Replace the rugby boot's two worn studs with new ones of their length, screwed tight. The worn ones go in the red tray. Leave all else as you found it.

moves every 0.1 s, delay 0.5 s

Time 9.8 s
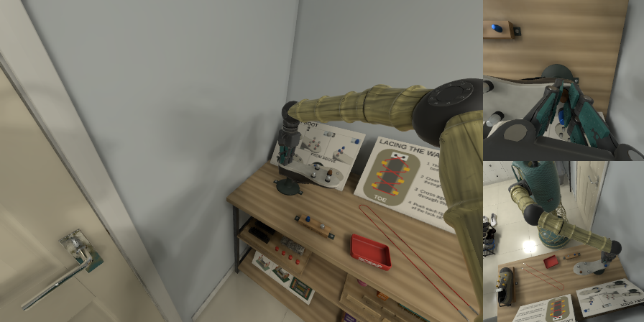C535 R551627434500600501432500574013e592532327

R500501499499447499500e508513502
R500501499499446499500
R500501499499446500500e508514502
R500501499499448500500
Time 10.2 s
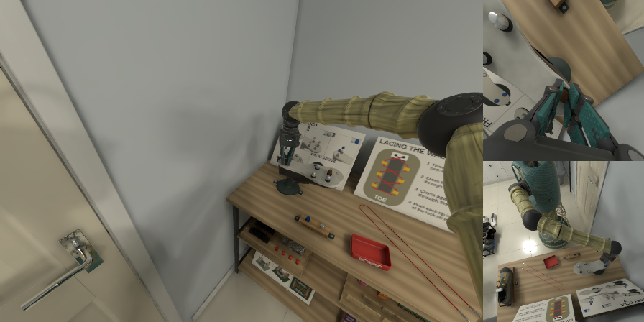C535 R551627434500600500400500501013e597538328

R500501499499449499500e505512502
R500501499499449499500
R500501499498449499500e504512502
R500501499499449500500e507516502
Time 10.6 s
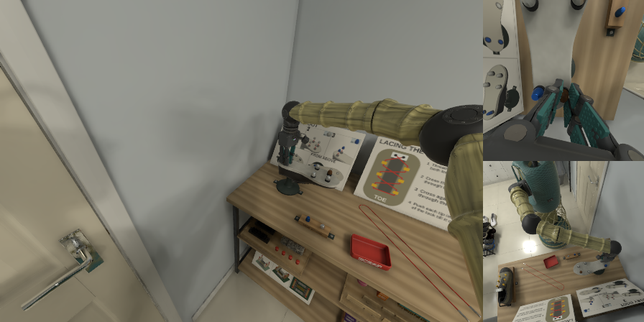C535 R551627434500600501430500428013e601543328

R500501499499449500500e507517502
R500501499499448500500
R500501499498449499500e502512502
R500501499499449499500
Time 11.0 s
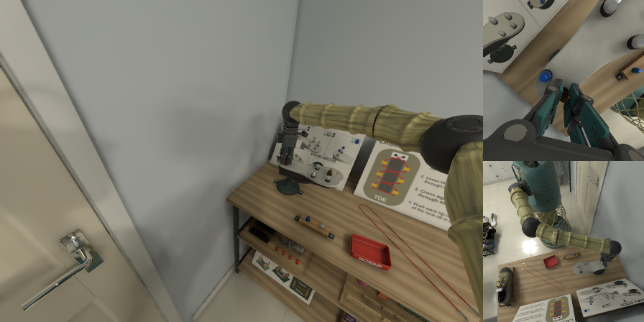C535 R551627434500600501501501400013e604548328

R500501499499449500500
R500502499498449500500e500508502
R500502499498448499500e502514502
R499502499499456499500e505522502
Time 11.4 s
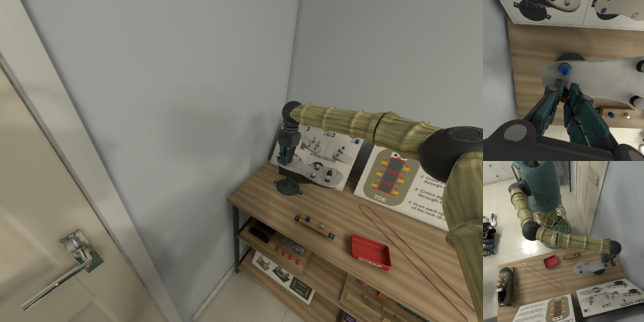C535 R551627434500600501571501429013e607553329

R500502499499477500500
hold
hold
R500502499500500500514
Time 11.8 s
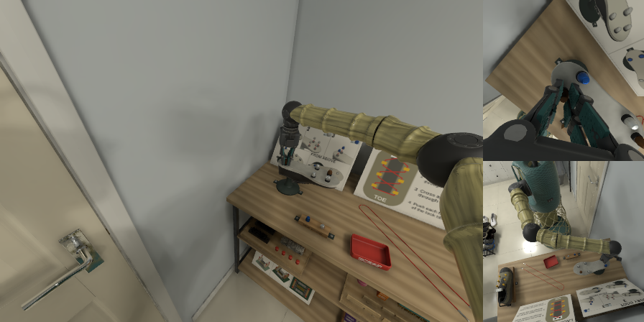C535 R551627434500600500600500499013e608557329

R500502499500500500509
hold
hold
R499499500499502500500
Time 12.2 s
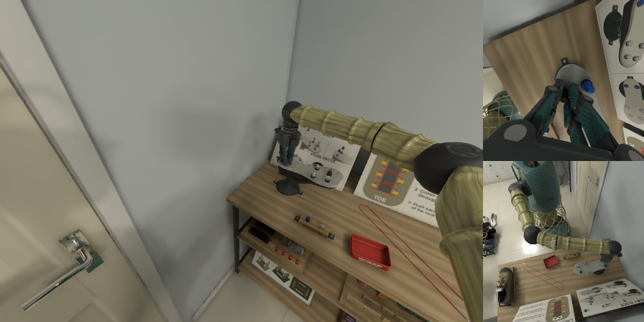C535 R551627434500600501596500529013e610562330

R499499500500519500500e493479499
R499500500501540500500e484454497
R500497500501550500500e481454497
R500498499501553500500
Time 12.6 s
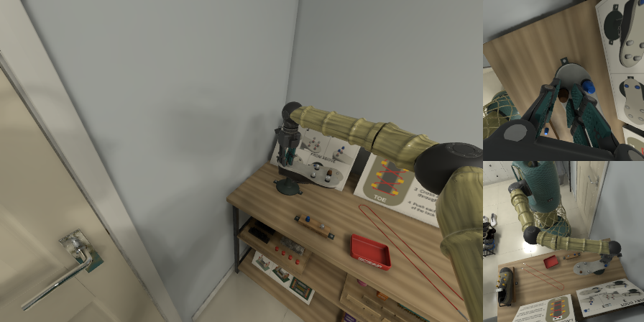C535 R551628434500600501596500529023e610563329

R502499500501552500500
R501500500500552500500e493490500
R499499500500552500500
R499499500501553500500
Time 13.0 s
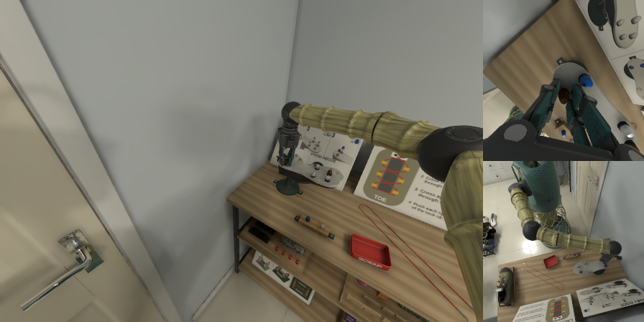C535 R551628434500600500600500490023e606553329

R500499500501553500500e492488499
R500500500501553500500
R500500500501554500500e491488499
R499499500501554500500
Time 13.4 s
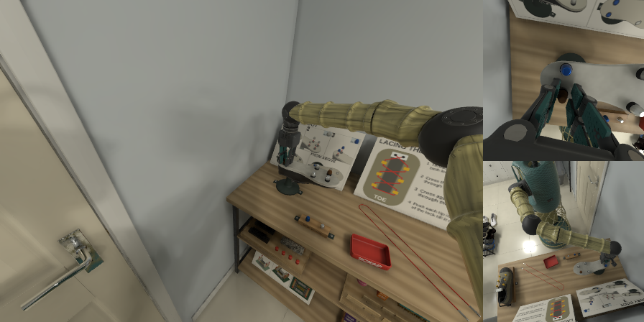C535 R551628434500600500563500422023e601544328

R500499500501553500500e488487499
R500500500500554500500
R500500500500554500500e487489499
R500499500501554500500
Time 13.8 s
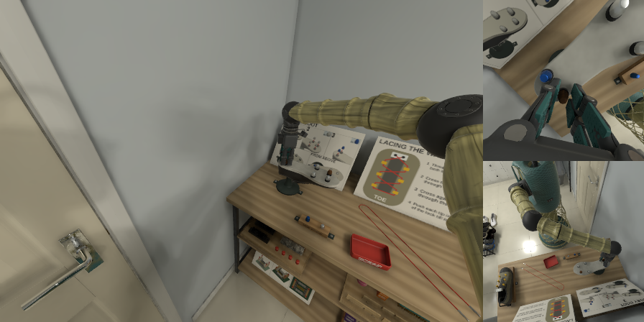C535 R551628434500600500487500401022e598538328

R500499499501555500500
R500498500501556500500e482486499
R499500500500556500500
R500500500500557500500e481489499
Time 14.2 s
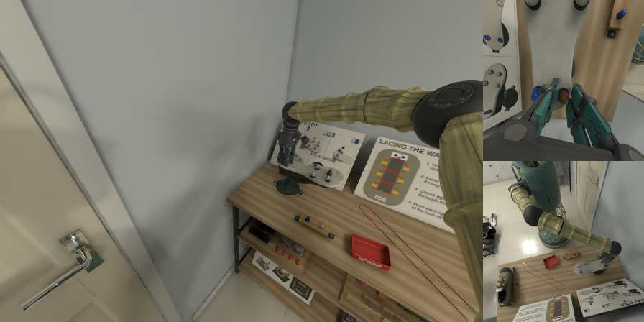C535 R551628434500600500419500441023e592533328

R500499500501556500500
R500499500501556500500
R499499499501557500500e477489499
R499500500501555500478
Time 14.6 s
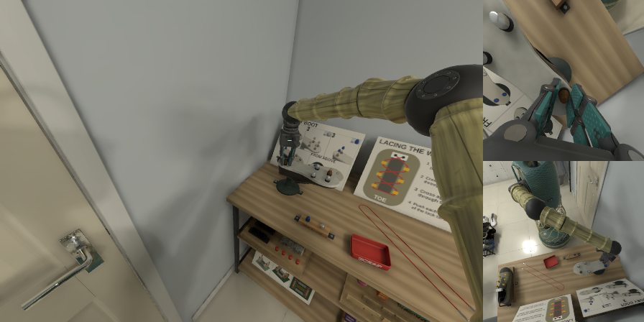C535 R551628434500600500402500521023e586527327

R500499500500537500500
R500499500500514500500
hold
R500499500500498500500
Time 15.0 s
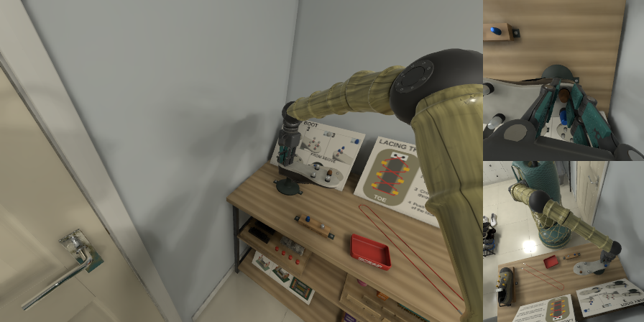C534 R551628434500600500452500588022e576522327

R500499500500480499500e511504500
R500499499500456499500
R501499499499444500500
R501499500499443500500
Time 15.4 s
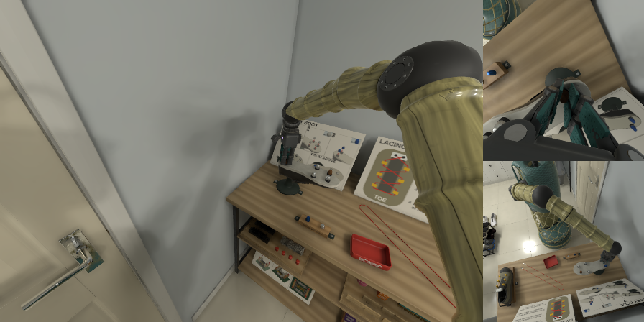C535 R551628434500600500494500600013e570519326

R501500500499443500500e524513502
R501500500499444500500
R501500500499444500500e521514502
R500500500499444499500
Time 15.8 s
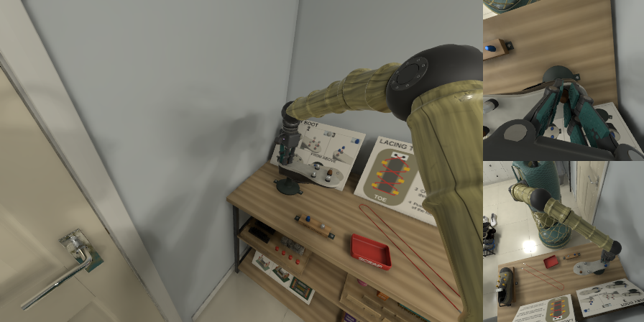C535 R551627434500600501453500588013e574521326

R501500500499444499500e517515502
R501500500499445499500
R501500500499446500500e515515502
R501500500499446499500
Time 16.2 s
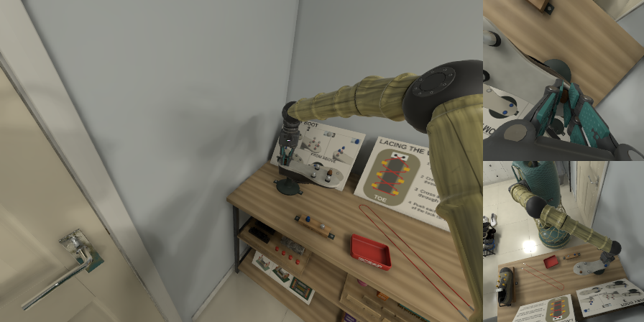C535 R551628434499600501402499522013e584525327

R501500500499446499500e517520502
R501500500499446499500
R501500500499446500500e512515501
R501500500499447500500
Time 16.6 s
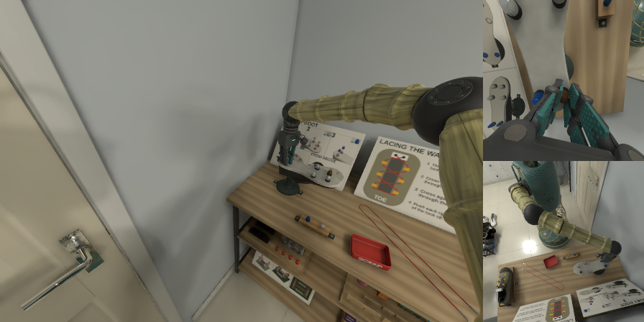C535 R551627434500600501418500442013e591531327

R501500500499448499500e508513501
R501500500499449499500
R501500500499449500500e507512501
R501500500499449500500
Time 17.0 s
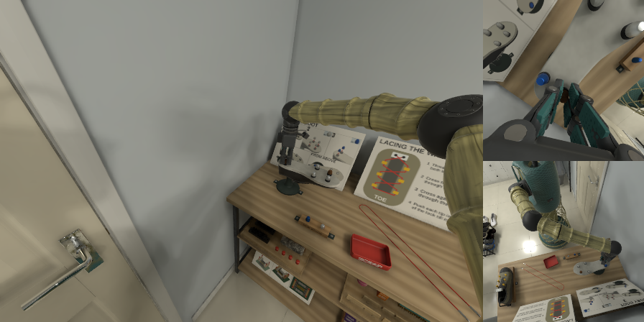C535 R551627434500600500487500401013e598538328

R501500500499448499500e505512502
R501500500499448499500e507516502
R500500500499448499500e513531502
R500500499499449500500e515545505
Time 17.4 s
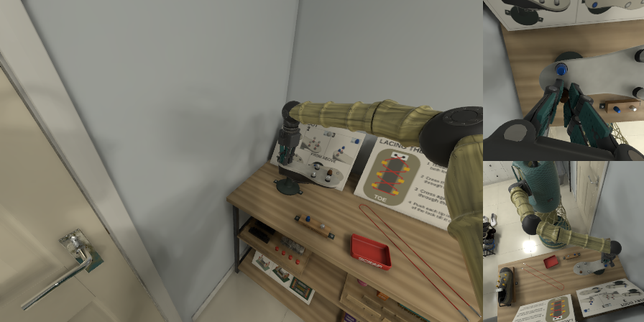C535 R551627434500600501561501421013e602544328

R501500500499465500500e510535503
R501500500499485500500
hold
hold
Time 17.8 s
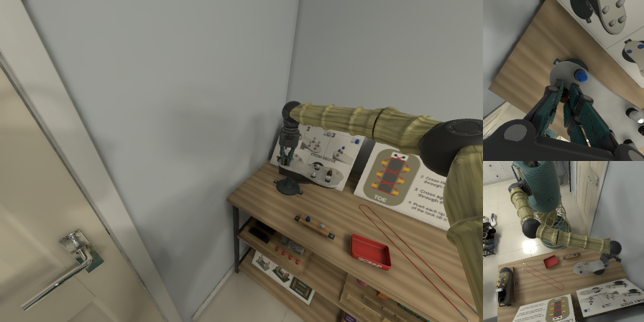C535 R551627434500600501599500487013e605549329

R501500499500501500514
R501500499500501500509
hold
R498500500
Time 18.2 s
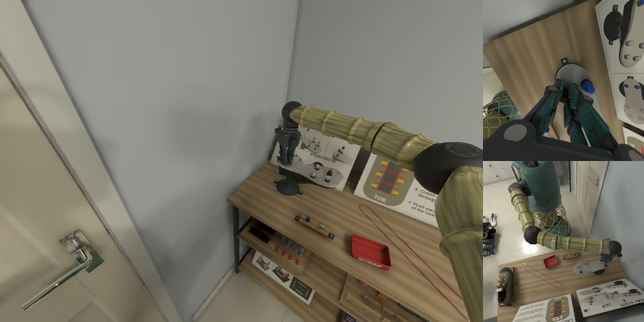C535 R552627434500600500596500529013e610562330

hold
R498500500500516500500e493481500
R499500500500538500500e483456498
R500498500501550500500e480450496
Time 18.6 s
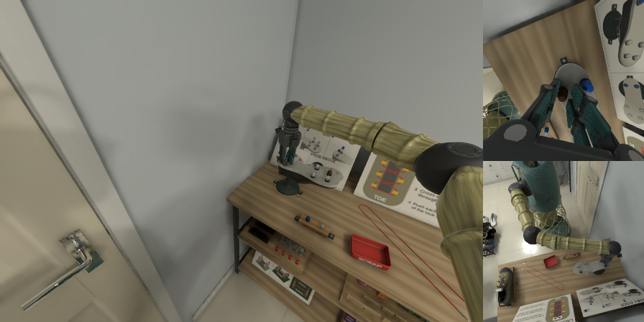C535 R552627434500600501596500529022e610562329

R501498499501553500500
R502499500501553500500e492483498
R501500500501552500500
R499499500501551500500e494490499
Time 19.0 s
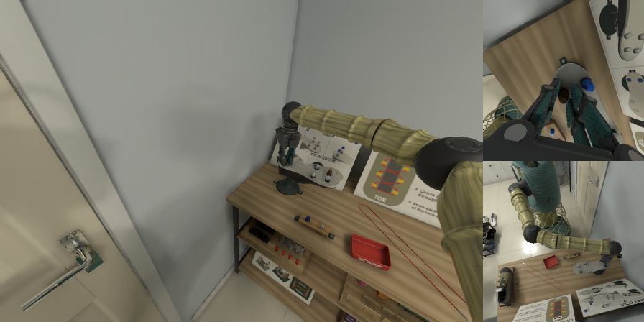C535 R551628434500600500599500512022e608559329

R498498500501552500500
R500500499500553500500
R501500500500554500500e490488499
R500500500501554500500
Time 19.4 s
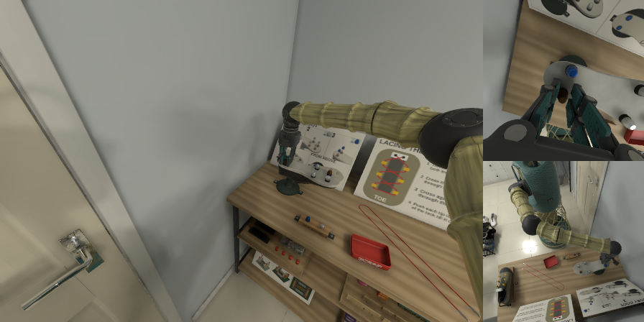C535 R551628434500600500578500437022e602544328

R499499500501554500500e490488499
R499499500501554500500
R499500500501554500500
R500499500501554500500e486487499
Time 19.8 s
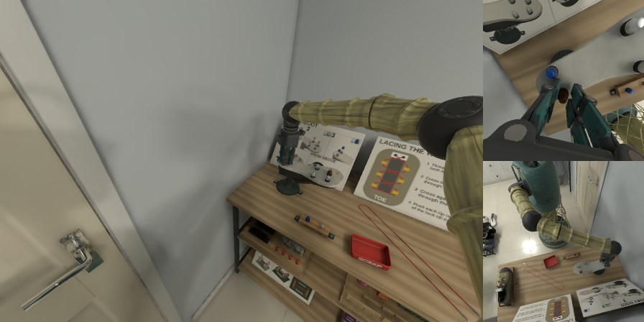C535 R551627434500600500510500401022e598539328

R500499499500554500500
R500500499500554500500
R500499500501556500500e483487499
R499499500501556500500
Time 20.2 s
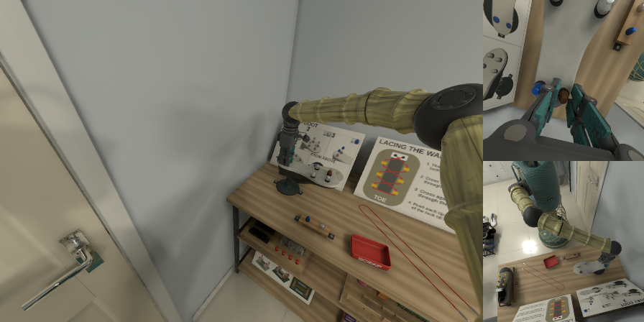C535 R551628434500600500434500425022e594534328

R500499500501557500500
R499500500501556500500e479489499
R499499500501556500500
R500500499500557500500
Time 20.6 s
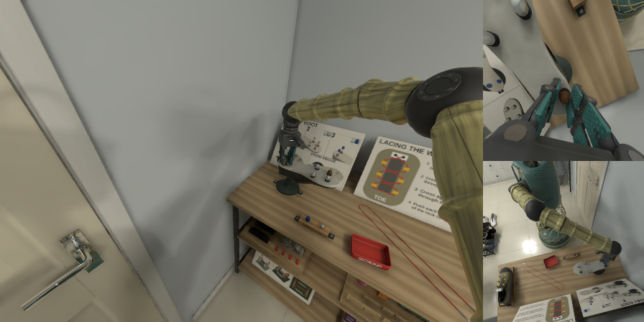C535 R551628434500600500400500497022e586528327

R500499500500557500478e477492500
R499500500501539500500
R500500500501515500500
hold
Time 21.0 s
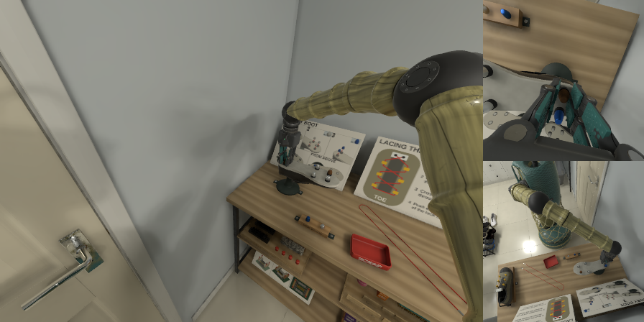C535 R551628434500600500433500574022e578522327

R501500500500498500500
R500500500499480499500
R500500500499456499500
R501500499499444500500e526510501
